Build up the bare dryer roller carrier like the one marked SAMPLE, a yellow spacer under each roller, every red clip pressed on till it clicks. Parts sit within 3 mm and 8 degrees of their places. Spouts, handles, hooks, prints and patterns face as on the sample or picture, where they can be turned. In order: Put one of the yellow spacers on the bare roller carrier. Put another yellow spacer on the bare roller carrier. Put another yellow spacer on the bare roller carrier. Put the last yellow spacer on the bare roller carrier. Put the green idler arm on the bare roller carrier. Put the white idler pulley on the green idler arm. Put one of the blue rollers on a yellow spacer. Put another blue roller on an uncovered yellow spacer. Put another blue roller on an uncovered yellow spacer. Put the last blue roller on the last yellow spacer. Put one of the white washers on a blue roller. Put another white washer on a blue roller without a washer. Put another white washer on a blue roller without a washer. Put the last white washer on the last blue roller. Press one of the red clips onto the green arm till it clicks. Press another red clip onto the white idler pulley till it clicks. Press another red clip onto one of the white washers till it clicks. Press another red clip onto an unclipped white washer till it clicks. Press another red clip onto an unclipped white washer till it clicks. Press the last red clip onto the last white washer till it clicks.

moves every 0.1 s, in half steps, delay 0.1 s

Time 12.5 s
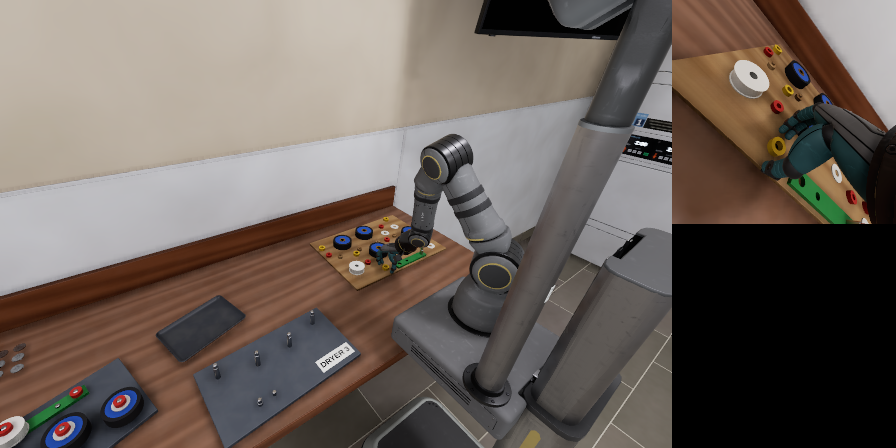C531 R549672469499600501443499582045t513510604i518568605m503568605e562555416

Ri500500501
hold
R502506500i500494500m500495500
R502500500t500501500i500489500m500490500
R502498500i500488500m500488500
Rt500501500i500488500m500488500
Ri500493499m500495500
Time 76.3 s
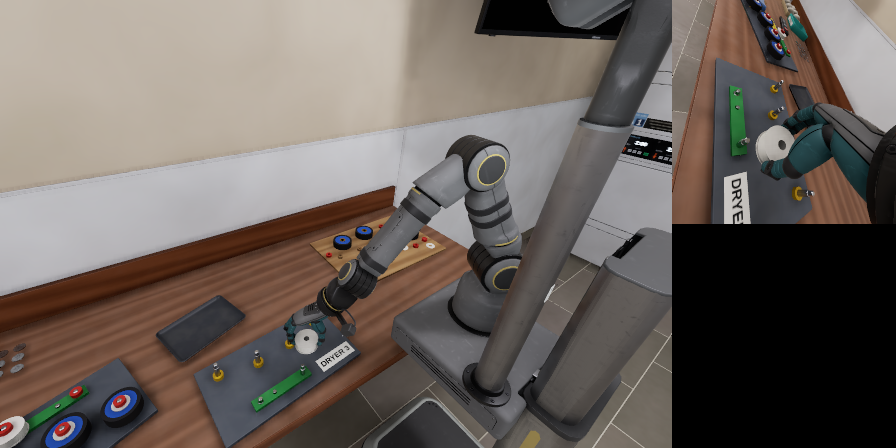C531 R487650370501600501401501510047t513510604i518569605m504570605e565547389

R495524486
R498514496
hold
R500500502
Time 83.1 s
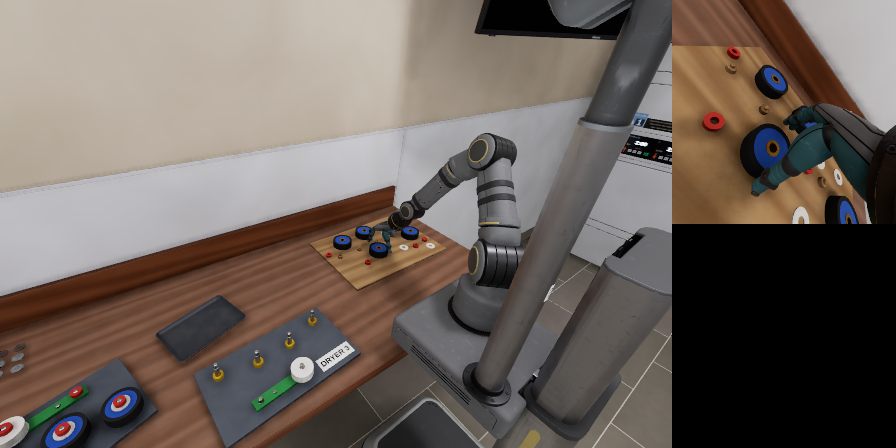C531 R546665493500600500433500574081t513489603i518587605m504590606e596558436

hold
hold
R500500498
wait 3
R500510500t500503501i500497501m500497500
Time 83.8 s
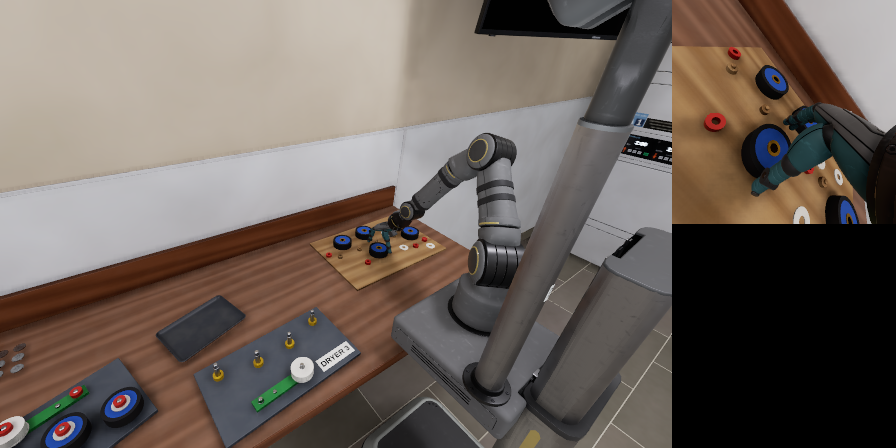C531 R546665493500600500433500574081t513489603i518587605m504590606e596558436

R500520500t500508501i500492500m500491499
R500524500t500512501i500490500m500488499
R502522502t500505501i500495500m500499500
Rt500505501i500501501m500502501
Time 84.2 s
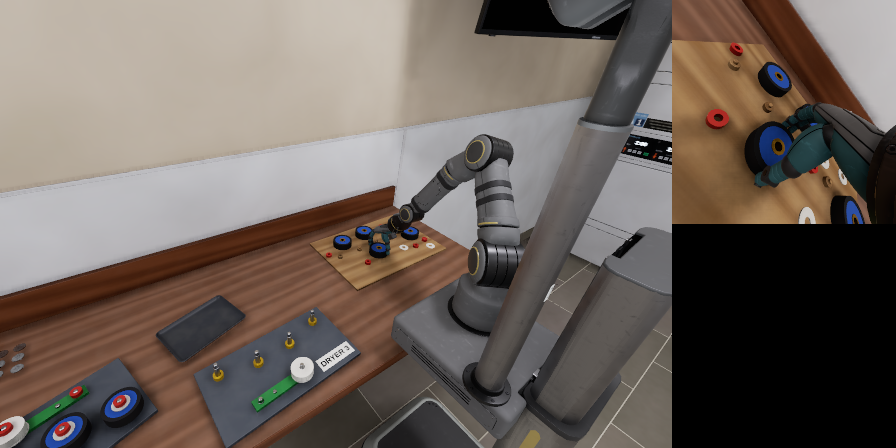C531 R546668493500600500433500574069t513498605i518579605m504580605e595559438

Rt500510502i500497502m500501501
R500502500t501517501i500492501m500496500
R500498500i500491501
R498486498i499490501m500496500
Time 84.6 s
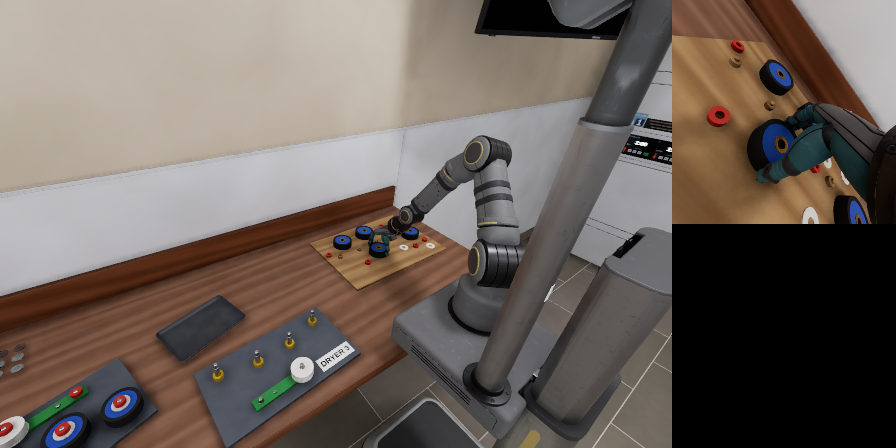C531 R546669493500600500433500574067t512502606i518581606m504581606e595560438

R496470492t501513500i499488501m500496500
R482452473500498500500
R465444448502494500500
R445446421500492500500
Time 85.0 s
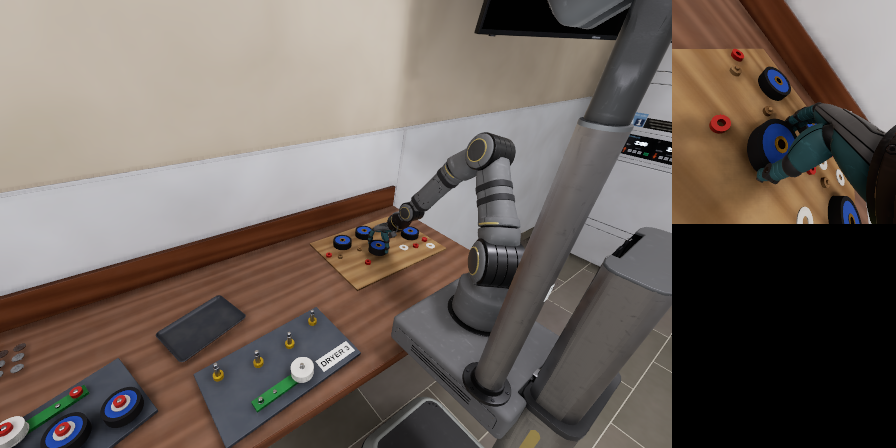C531 R544664490500600500433500574066t513502605i518580606m503580606e595557436

R432456400500490500500
R423466388500488500500
R421472385500484500500
R421474385500482500500
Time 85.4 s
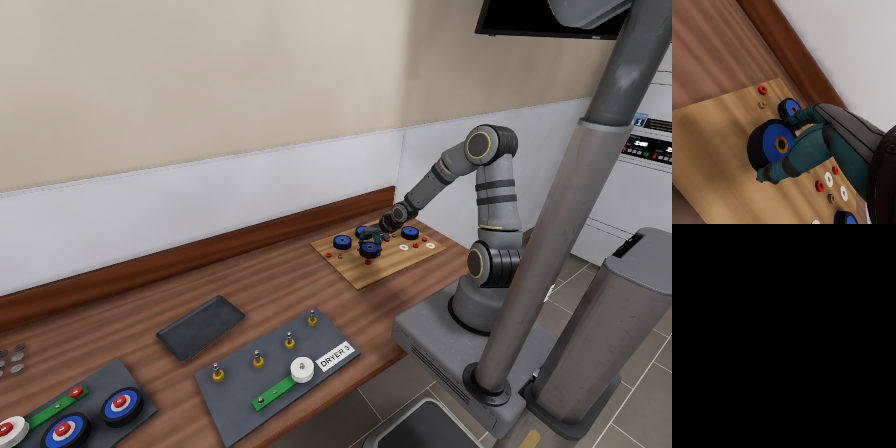C531 R533657474500600500429500570066t513501605i518580606m503580606e588549424

R423474384498482500500
R423476384498482500500
R423476386498482500500
R427478394500482500500
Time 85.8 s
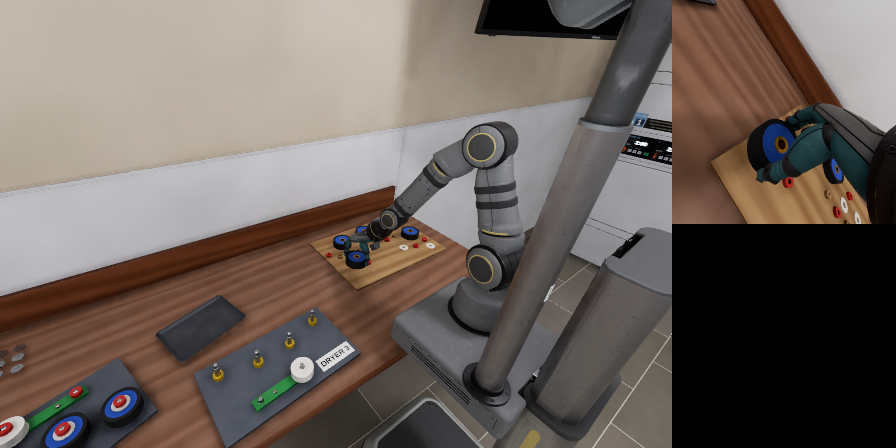C531 R520653454500600500422500562066t513501605i518580606m503580606e581545411

R432478404500484500500
R438482410500486500500
R443482417498488500500
R447484421500488500500
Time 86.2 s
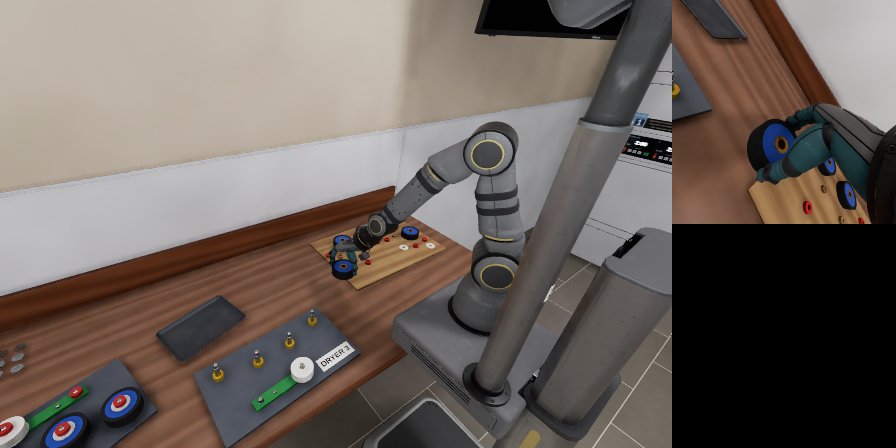C531 R509650438500600500417500555066t513501605i518580606m503580606e577543401

R447484423500488500500
R443484417500488500500
R438480410500488502500
R436484408500488502500e479518417
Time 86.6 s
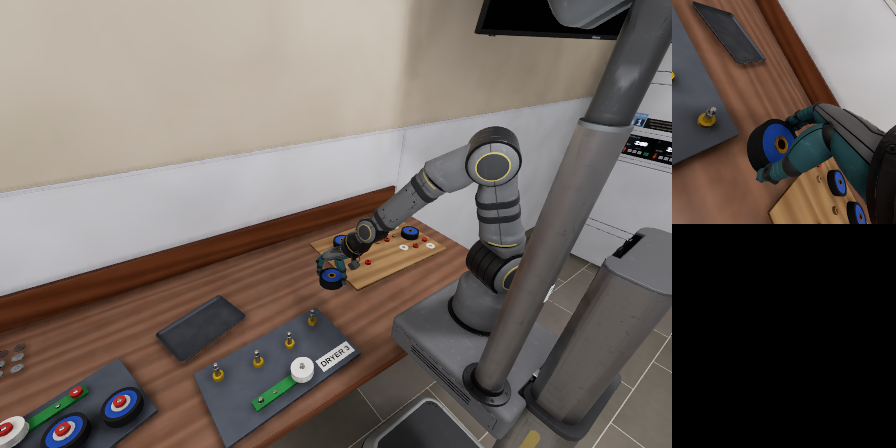C531 R500648424501600500413501550066t513501605i518580606m503580606e573544390

R440490409500490502500e477522419
R449502425500492500500e476524437
R463512444500494500500e476520461
R478520467e479516483
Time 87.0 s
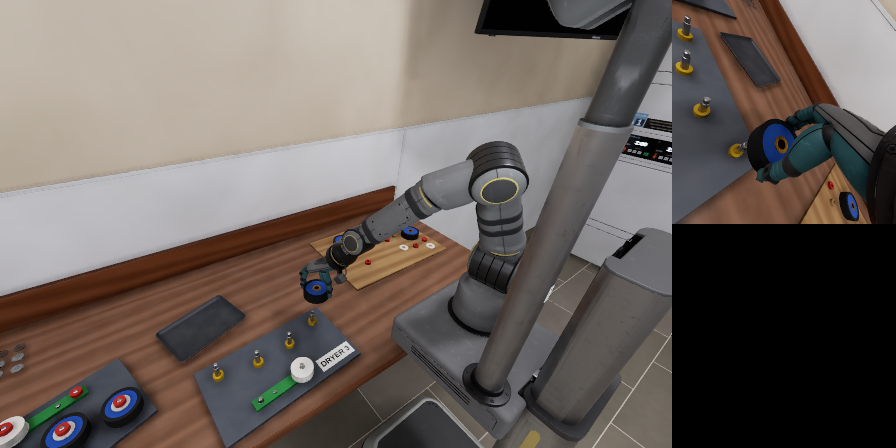C531 R491647410500600500411500545066t513501605i518580606m503580606e569547377

R489522485
R496516494t500514500i500490501
hold
hold
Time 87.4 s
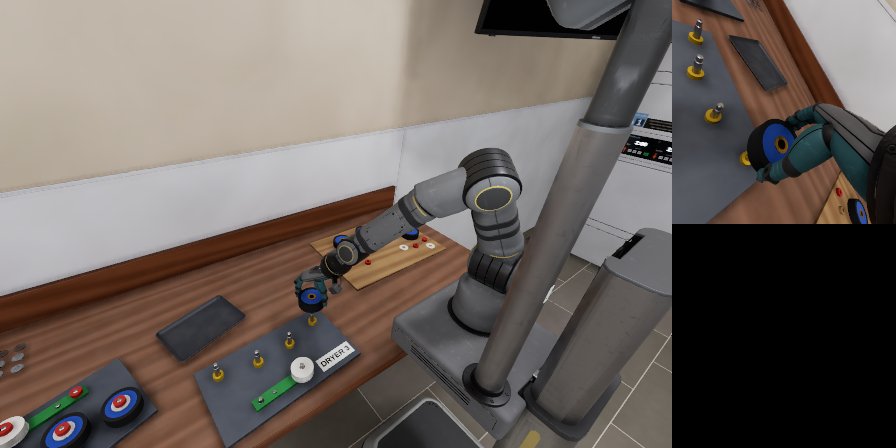C531 R488650406500600500410500544066t513502605i518580606m503580606e566550375

hold
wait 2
R502500504
hold
hold
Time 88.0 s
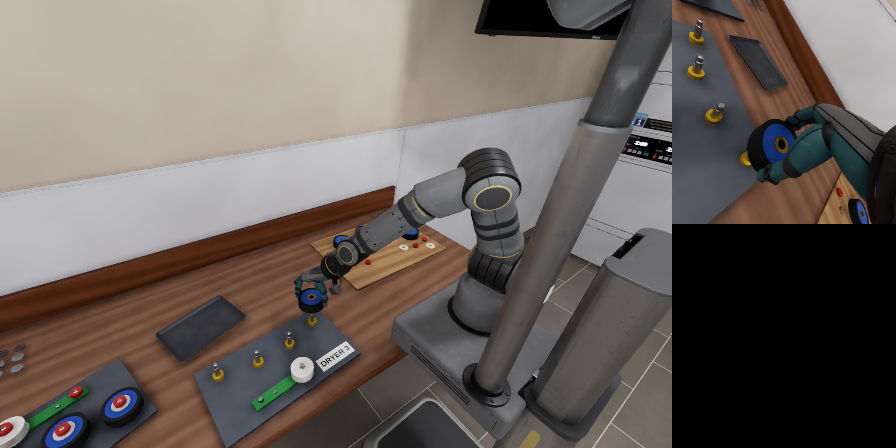C531 R488650406500600500410500544066t512502605i518580606m504580606e566550375

R502498504
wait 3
R502502500
R502506500
R502516500
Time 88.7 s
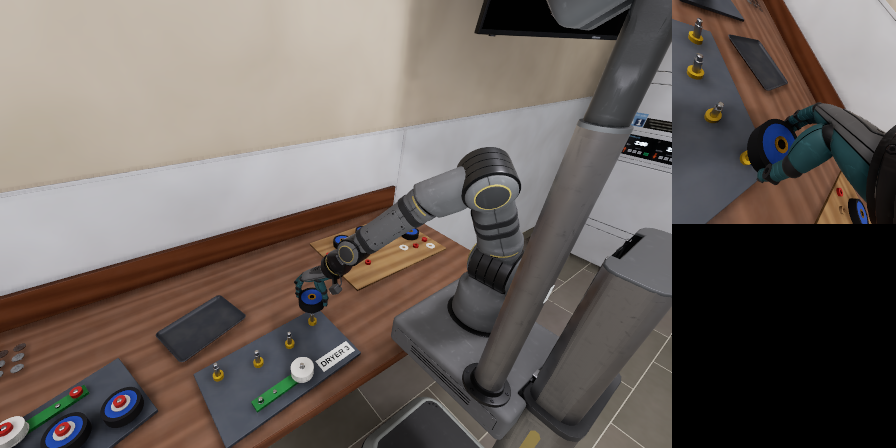C531 R489650406500600500410500544066t512502605i518580606m504580606e566549375

R502526502
R502532502
R500532502
R500530502
